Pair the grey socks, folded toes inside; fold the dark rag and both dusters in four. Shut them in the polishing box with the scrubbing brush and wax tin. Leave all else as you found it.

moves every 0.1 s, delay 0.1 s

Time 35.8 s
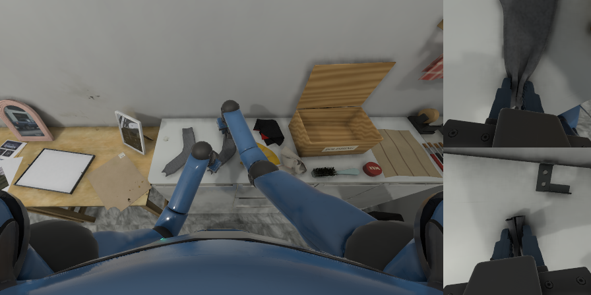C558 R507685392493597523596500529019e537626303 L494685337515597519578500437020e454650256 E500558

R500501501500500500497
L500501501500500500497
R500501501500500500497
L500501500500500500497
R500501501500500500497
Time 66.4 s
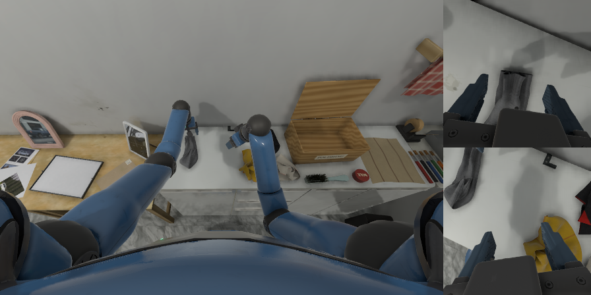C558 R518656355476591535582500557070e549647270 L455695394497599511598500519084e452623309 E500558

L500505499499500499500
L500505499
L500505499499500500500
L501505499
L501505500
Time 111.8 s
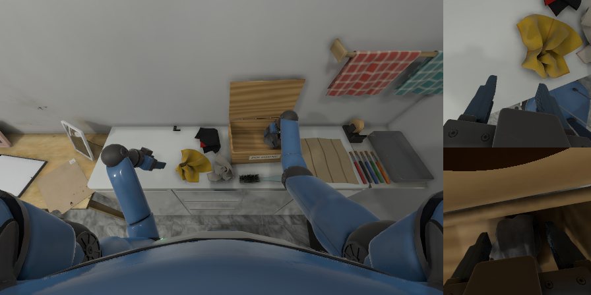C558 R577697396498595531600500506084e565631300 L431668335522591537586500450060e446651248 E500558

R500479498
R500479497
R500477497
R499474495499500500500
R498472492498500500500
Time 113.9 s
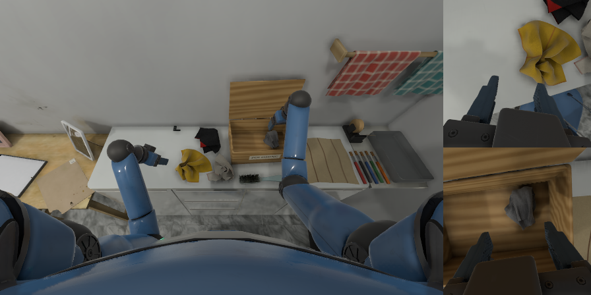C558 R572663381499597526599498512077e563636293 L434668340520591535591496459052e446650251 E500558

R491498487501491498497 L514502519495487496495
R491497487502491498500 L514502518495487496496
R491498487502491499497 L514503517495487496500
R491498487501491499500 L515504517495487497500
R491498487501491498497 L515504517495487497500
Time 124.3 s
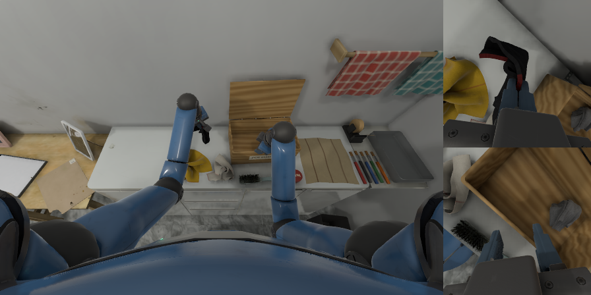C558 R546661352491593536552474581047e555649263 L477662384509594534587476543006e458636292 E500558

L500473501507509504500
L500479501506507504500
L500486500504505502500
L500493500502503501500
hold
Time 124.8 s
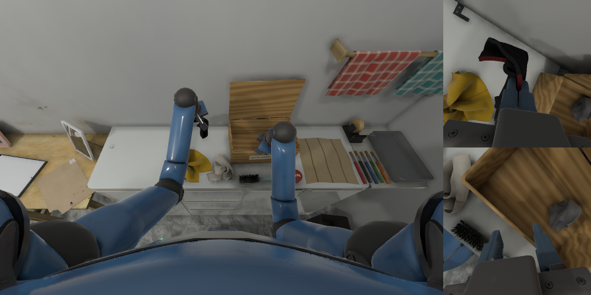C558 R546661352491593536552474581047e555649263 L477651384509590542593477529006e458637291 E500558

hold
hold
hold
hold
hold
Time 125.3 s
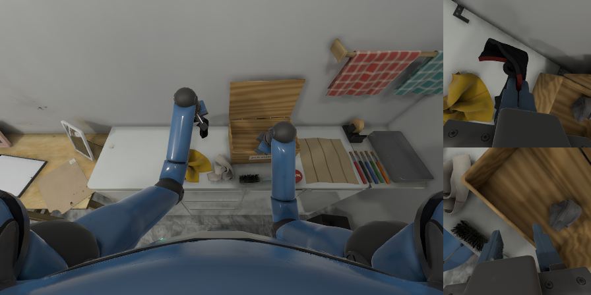C558 R546661352491593536552474581047e555649263 L477651385509590542593477528006e458637291 E500558

hold
hold
hold
hold
hold
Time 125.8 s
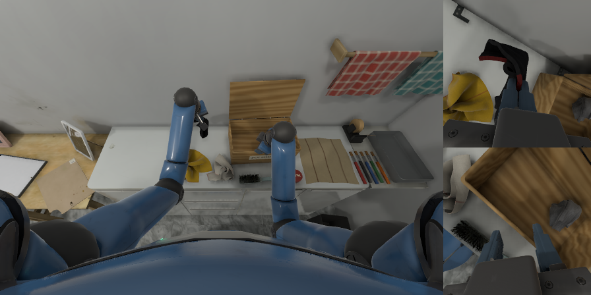C558 R546661352491593536552474581047e555649263 L477651385509590542593477528006e458637291 E500558

hold
hold
hold
hold
hold
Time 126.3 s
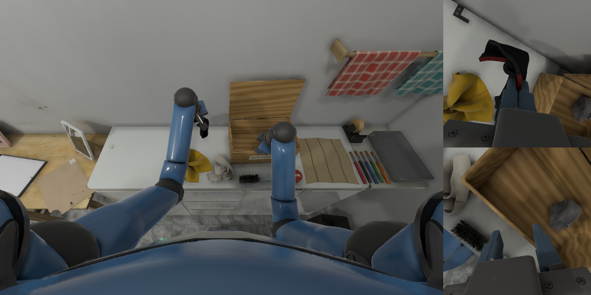C558 R546661352491593536552474581047e555649263 L477651385509590542593477528006e458637291 E500558

hold
hold
hold
hold
hold
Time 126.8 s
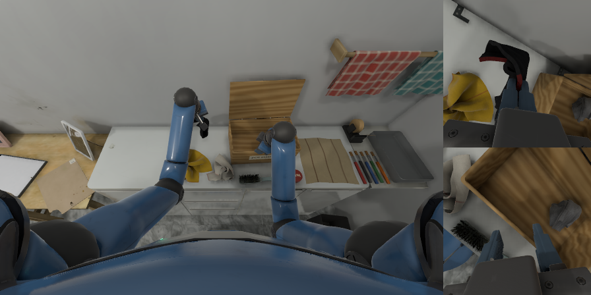C558 R546661352491593536552474581047e555649263 L477651385509590542593477528006e458637291 E500558

hold
hold
hold
hold
hold
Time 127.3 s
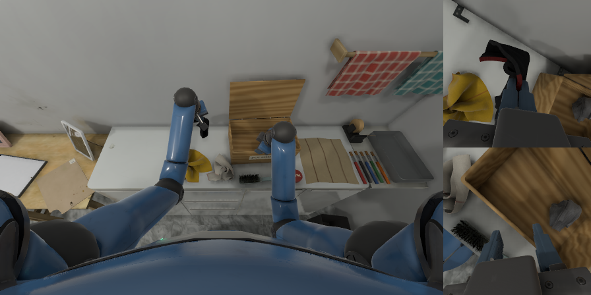C558 R546661352491593536552474581047e555649263 L477651385509590542593477528006e458637291 E500558

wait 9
B500505500
B500514499
B500524499
B500533499
B500541499
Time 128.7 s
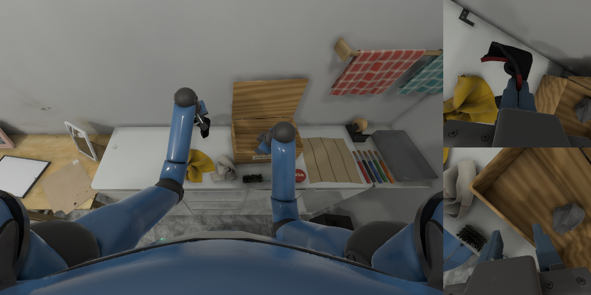C558 R546661352490593536552474581047e555649263 L477650385508590542593478528006e458637291 E500558

B500547499
B500552499
B500556498
B500559498
B500560498
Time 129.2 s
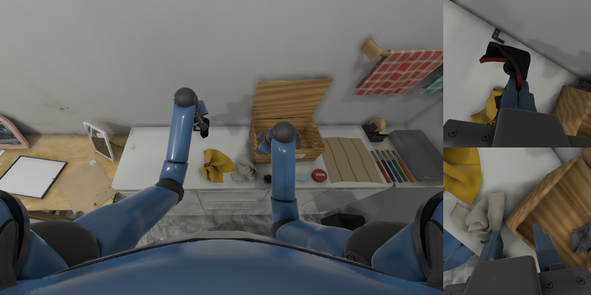C558 R546661352490593536552474581047e558649263 L477650385509590542593478528006e461637291 E500558

B500560498
B500558498
B500555499
B500552499
B500546499
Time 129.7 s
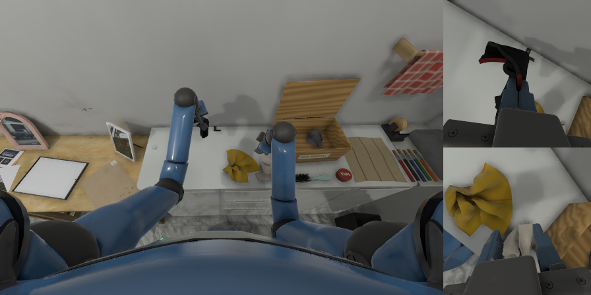C558 R547661352491593536552474581047e559649263 L477651385509590542593477528006e462637291 E500558

B500539499
B500531499
B500523499
B500513499
B500505500
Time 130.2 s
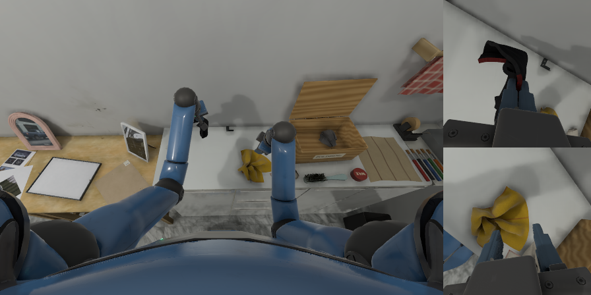C558 R547661352491593536552474581047e557649263 L478651385509590542593477528006e460637291 E500558

hold
hold
hold
hold
B500500500
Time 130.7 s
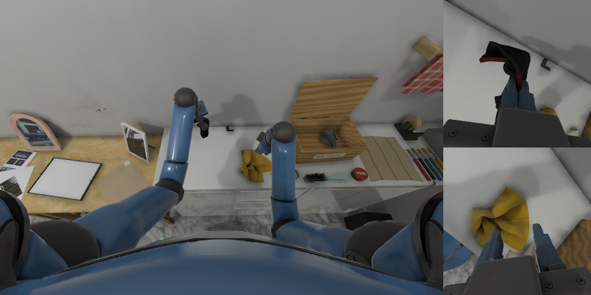C558 R546661352490593536552474581047e555649263 L477650385509590542593478528006e458637291 E500558

hold
hold
hold
hold
hold
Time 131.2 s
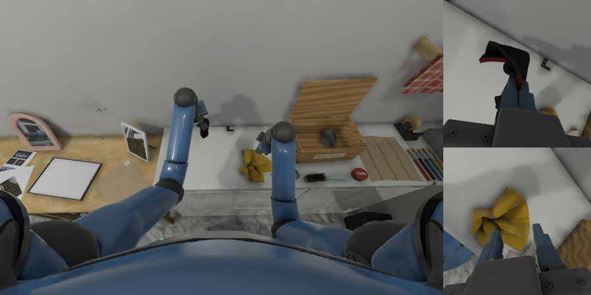C558 R546661352491593536552474581047e555649263 L477651385509590542593477528006e458637291 E500558

hold
hold
hold
hold
hold
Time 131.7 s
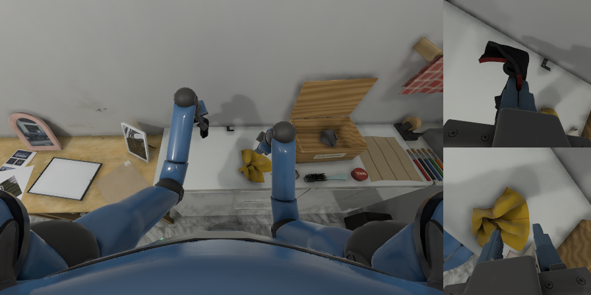C558 R546661352491593536552474581047e555649263 L477651385509590542593477528006e458637291 E500558

hold
hold
hold
hold
L503504499499498499500
L506508498497495498500
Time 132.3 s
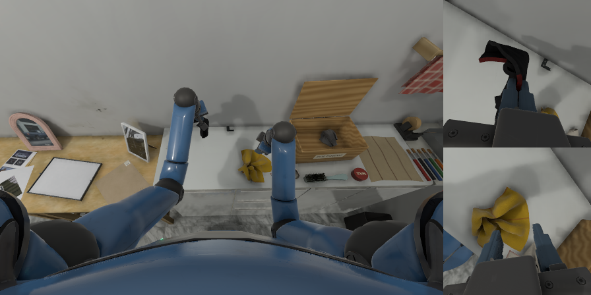C558 R546661352491593536552474581047e555649263 L477651385509590542593477528006e458637291 E500558

L508514497494492496500
L509518497493490494500
L508520496492488494500
L507521494492488494500
L505521493492488494500
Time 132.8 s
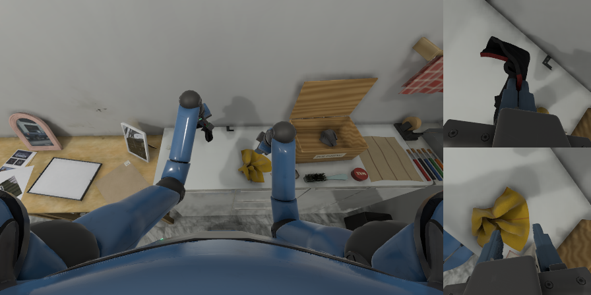C558 R546661352491593536552474581047e555649263 L481659383510594534585474546006e459636292 E500558

L503521493492488494500
L501521494493490495500
L500522493495493496500
L497522492497496498500
L494521492497498499500
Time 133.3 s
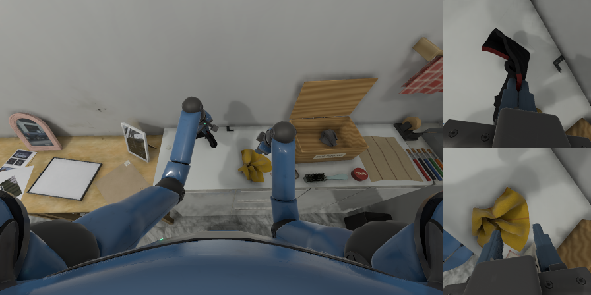C558 R546661352491593536552474581047e555649263 L483671380514596523572474564006e459637291 E500558

L492521492497498499500
L490521491498498499500
L490520490498498500500
L490519489498499500500
L489517489498499500500
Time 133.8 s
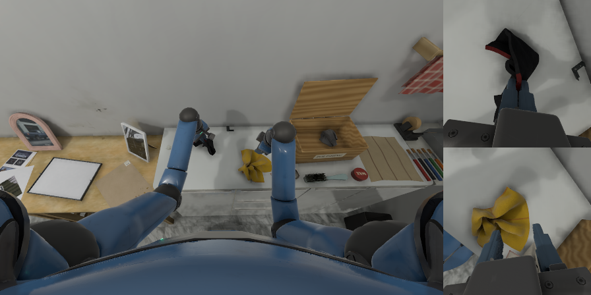C558 R546661352491593536552474581047e555649263 L478683375515597519569476568006e456640286 E500558

L489516489498499500500
L490515490
L490514489499500500500
L490513489
L490512489499499500500
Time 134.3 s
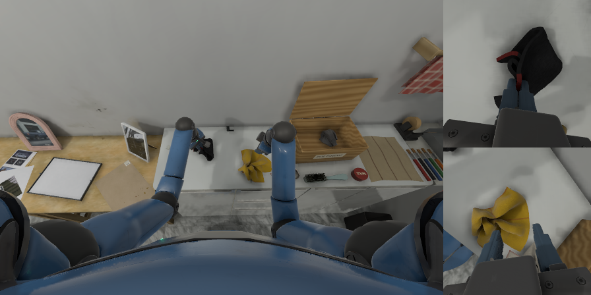C558 R546661352491593536552474581047e555649263 L473692369515598517569478569006e453643280 E500558

L490512488
L489512488499500500500
L490511489
L491510491498500500500
L492509492498500501500
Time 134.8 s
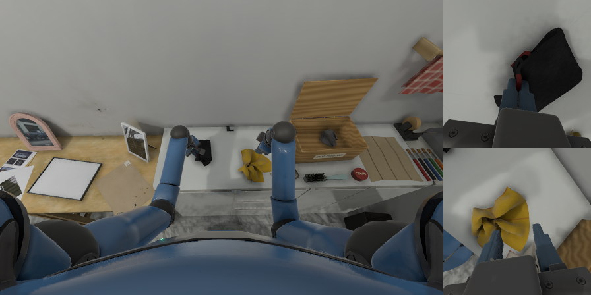C558 R546661352491593536552474581047e555649263 L467698363515598515568479570006e451645274 E500558

L493508492
L494506494499500502500
L496504496
L498502498
L499501499499500500500
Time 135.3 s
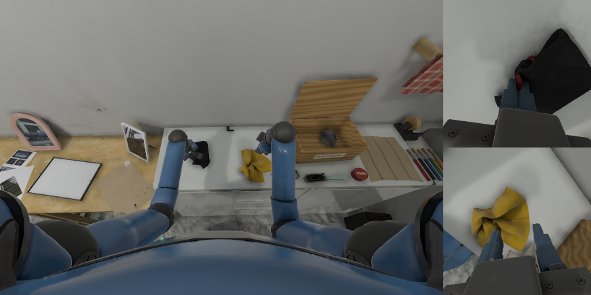C558 R546661352491593536552474581047e555649263 L464702360513598513569482570006e450646272 E500558

hold
hold
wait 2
L499501499
hold
hold
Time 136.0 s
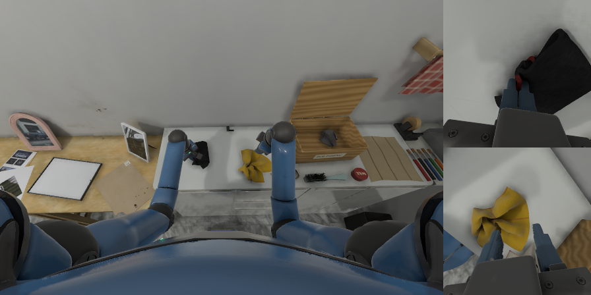C558 R546661352491593536552474581047e555649263 L463703359513598512569482570006e450646272 E500558

hold
L500500500500500500513
hold
hold
hold
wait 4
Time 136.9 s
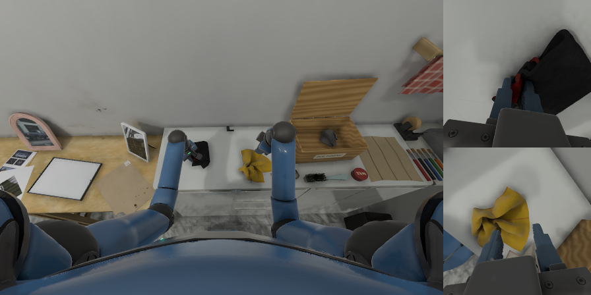C558 R546661352491593536552474581047e555649263 L463703359513598512569482570019e450646272 E500558

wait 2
L500499500500500501525
L500498500
L500496500
L500494500
L500493500
L500493500500501501500
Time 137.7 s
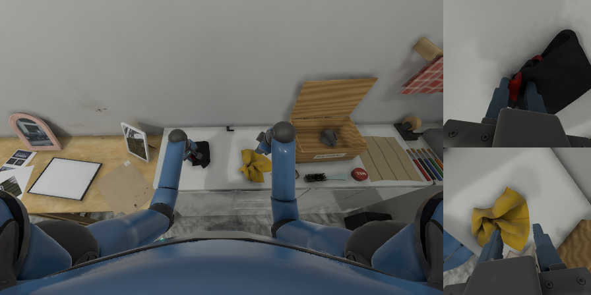C558 R546661352491593536552474581047e555649263 L463701359512598513569483570033e450646272 E500558

L499493499501506502500
L498493499501511503500
L497492498502514504500
L496490498502514504500
L494489496502514503500
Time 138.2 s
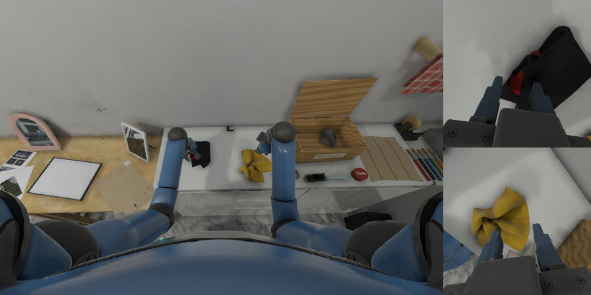C558 R546661352491593536552474581047e555649263 L462697359510599513579485559044e451646272 E500558

L493487496502514503500
L493486496502514504500
L492485495502514504500
L492484495502514503500
L492484495502513503500
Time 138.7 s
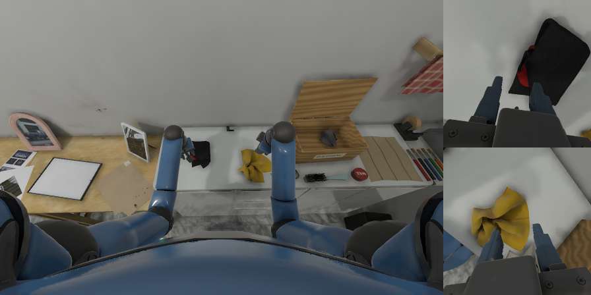C558 R546661352491593536552474581047e555649263 L459690357507599515593488535044e450647269 E500558

L493486496501511503500
L495490497501508502500
hold
L499499500
hold
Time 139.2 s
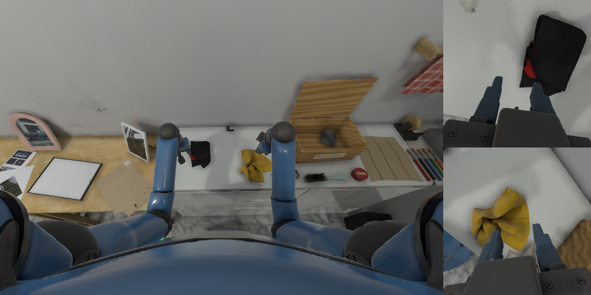C558 R546661352491593536552474581047e555649263 L456684355506598516598492518044e449647268 E500558

hold
L502501499500497500496
L503503498499494500500
L505504496498490499500
L507505495498487498500
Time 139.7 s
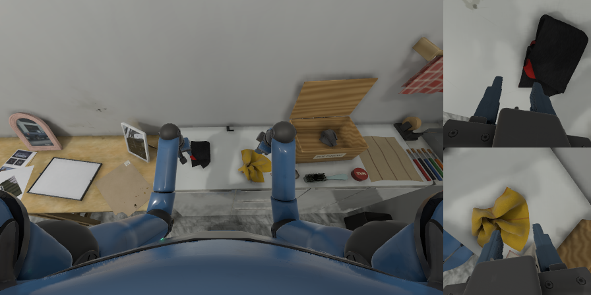C558 R546661352491593536552474581047e555649263 L456685354505599516597492524043e450647268 E500558

L507506495498486498496
L507507495498486499500
L506506495498486499496
L506506495498486498500
L506506496498486498500
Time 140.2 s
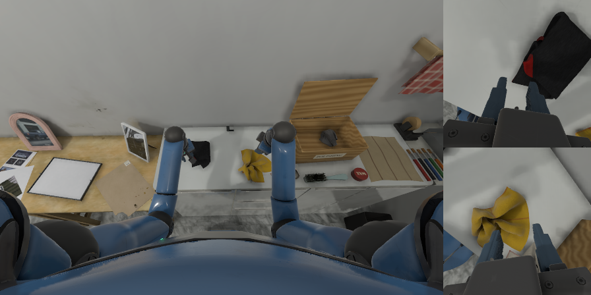C558 R546661352491593536552474581047e555649263 L460688352504599513586490549032e451648267 E500558

L505505496498486499500
L504505496498486499500
L504505497498486498500
L504505497498486498500
L503505498498486498500
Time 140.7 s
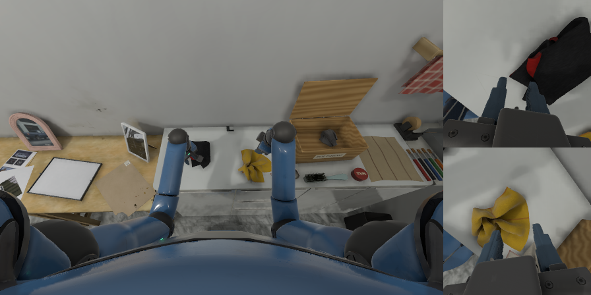C558 R546661352491593536552474581047e555649263 L463691350504599510569490571032e451648266 E500558

L503505498498486499500
L502505498498487499500
L501507499499490499500
L500509500500494499500
L500512500500497499500
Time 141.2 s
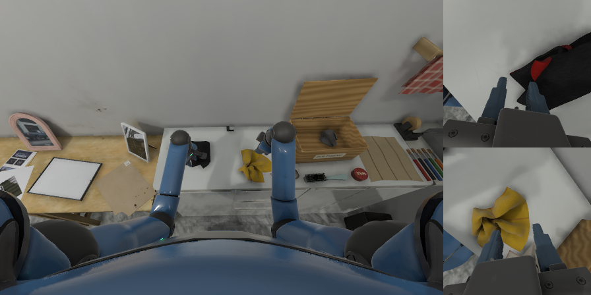C558 R546661352491593536552474581047e555649263 L464695349504600508551491585032e451648266 E500558

L500513499
L500510500
L500507500
L500503500
hold
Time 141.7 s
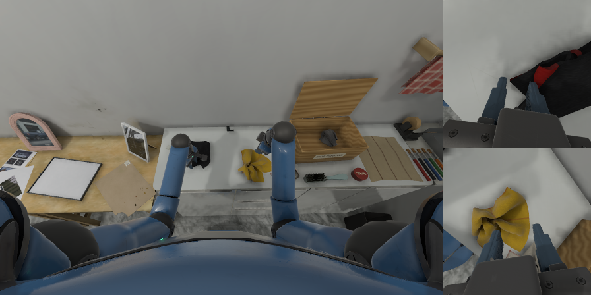C558 R546661352491593536552474581047e555649263 L464700349504600508550491586032e451648265 E500558

hold
L500500500
L500501500
L500502500
L500503500
L500504500
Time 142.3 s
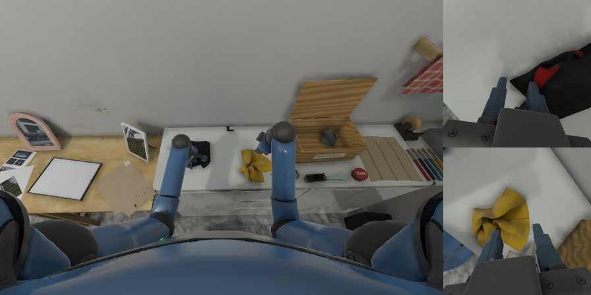C558 R546661352491593536552474581047e555649263 L464701349504600508550491586032e451648265 E500558

L500504500
L500504500
L500505499
L500505499
L500504500
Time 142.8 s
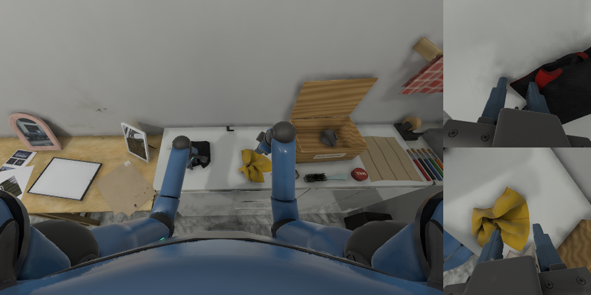C558 R546661352491593536552474581047e555649263 L464704349504600508550491586032e451648265 E500558

L500504500
L500503500
L500502500
hold
hold
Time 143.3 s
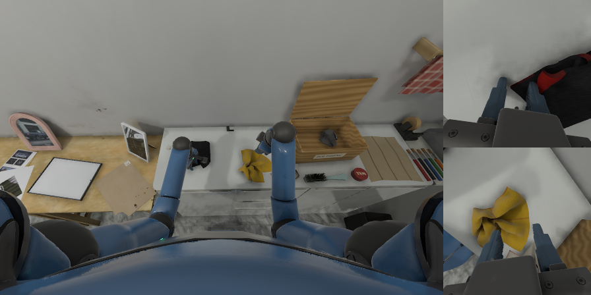C558 R546661352491593536552474581047e555649263 L464705349504600508550491586031e451648265 E500558

L499502500499500500496
hold
hold
hold
L500501500500500500496
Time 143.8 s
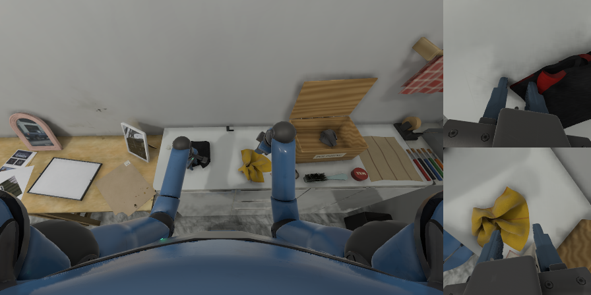C558 R546661352491593536552474581047e555649263 L463705349504600507550491586028e451648266 E500558

hold
L500501499500500500496
hold
L500502499500500501496
hold
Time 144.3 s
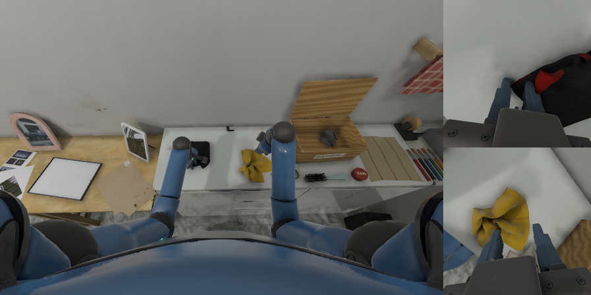C558 R546661352491593536552474581047e555649263 L464705349504600508550491586018e451648265 E500558

L499501499499500500496
hold
L500502499499500500496
hold
L500502499500500500497
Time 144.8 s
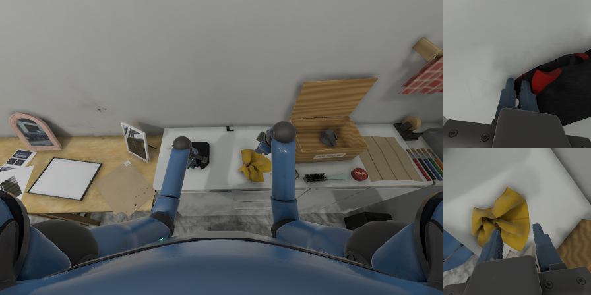C558 R546661352491593536552474581047e555649263 L464705349504600508550491586010e451648265 E500558

hold
L499502499499500500497
hold
hold
hold
hold
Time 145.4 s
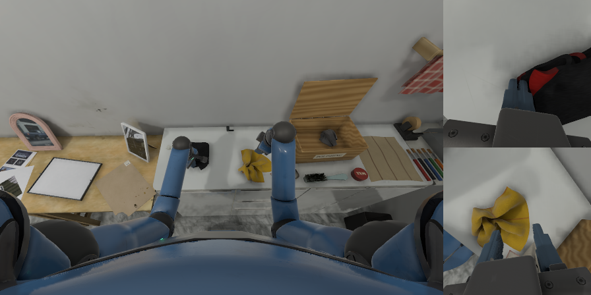C558 R546661352491593536552474581047e555649263 L464705349504600508550491586002e451648266 E500558

L500502499500500500506
hold
hold
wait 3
L500499499
L500496499
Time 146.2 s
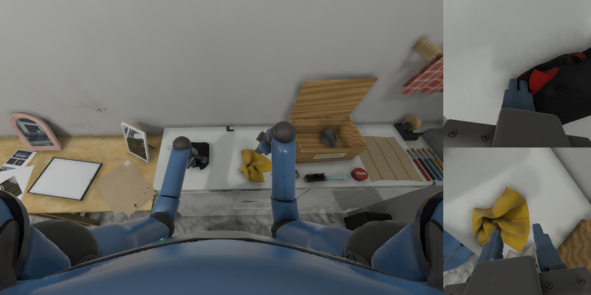C558 R546661352491593536552474581047e555649263 L464705349505600508550491586003e451648265 E500558

R500499500501499500500 L500491500501500500500
R500498499 L500486501
R500498498501499501500 L501484500501501500500
R500498498 L501484501
R500498499 L501485501
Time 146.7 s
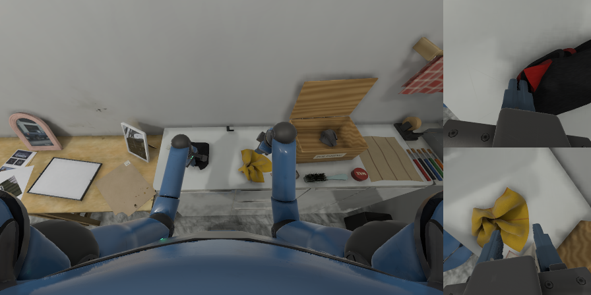C558 R546661352490592537551473581047e555649262 L464699349505599509550490586003e451648265 E500558

R500498499 L501484501501500499500
R500497499501499502500 L502480503503502499500
R500495497503499504500 L503477505504504500500
R500494496503500505500 L504475508504504500500
R500494496502500505500 L505474510504504500500
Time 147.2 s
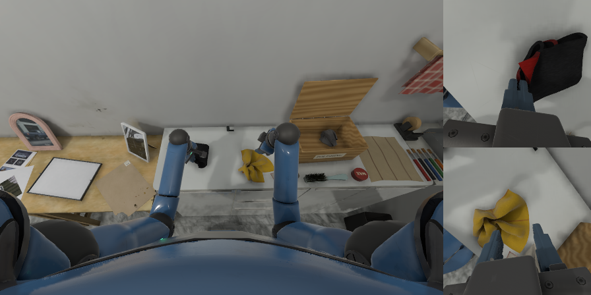C558 R546659351486591539551473581047e556649261 L465689350506599513553486584003e451648265 E500558

R501493496502500505500 L506474511504504500500
R501493496502500505500 L507475511504504499500
R501492496502500504500 L507474511504504499500
R501492495503501504500 L507474511505504500500
R500492494503501505500 L507474509505504500500
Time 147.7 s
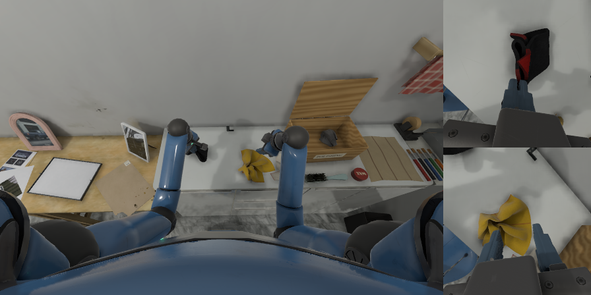C558 R547655349478588543554474580047e557650258 L468675356508598520559479578002e453646271 E500558

R500492494502500505500 L507472508505505500500
R499490495502499506500 L507471508507507501500
R498490495502499507500 L507471508510509503500
R499490494502499507500 L507471507511510503500
R499489493502499507500 L508471506512510503500
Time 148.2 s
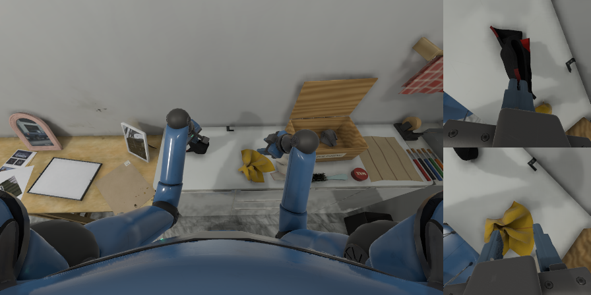C558 R546650346469583547557477579047e558650255 L472660361509594532568471567002e454645275 E500558

R498489493502499507500 L508471506512510503500
R498490494502499507500 L507472505511510503500
R499491495502499507500 L507473505511510503500
R499491496501499506500 L506475504511510503500
R498492496500499506500 L505476503511510504500
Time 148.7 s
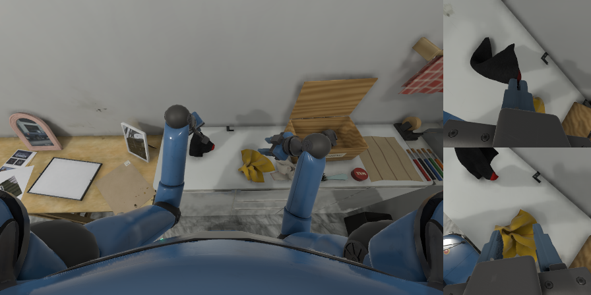C558 R546645342457576549558481579047e558650253 L476644364511586549581463546002e456645276 E500558

R499494496500499506500 L504476502510510506500
R499495495500499506500 L504476501509510506500
R498494496500499506500 L504477500509510506500
R498495497500499506500 L504479500510510506500
R499496497500499505500 L503481500510510506500
